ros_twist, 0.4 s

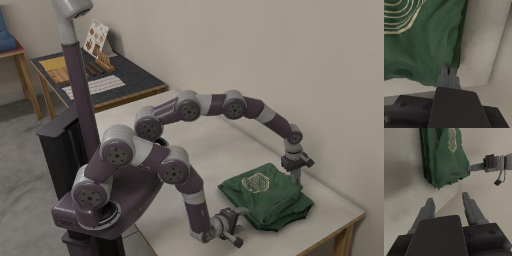R 431 118 153, 40 82 -42, 18 38 91, 60. L 584 417 140, 12 5 -99, 78 62 12, 4. Base. Camera 664 -891 1137, -32 80 -50, 94 34 -6

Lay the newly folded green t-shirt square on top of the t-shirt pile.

right_twist: {linear: {x: 0.000, y: 0.000, z: 0.000}, angular: {x: 0.00, y: 0.00, z: 0.00}}
right_gripper: {position: 0.060}
left_twist: {linear: {x: 0.030, y: -0.004, z: 0.017}, angular: {x: 0.03, y: -0.08, z: 0.06}}
left_gripper: {position: 0.001}
cmd_vel: {linear: {x: 0.000, y: 0.000}, angular: {z: 0.000}}
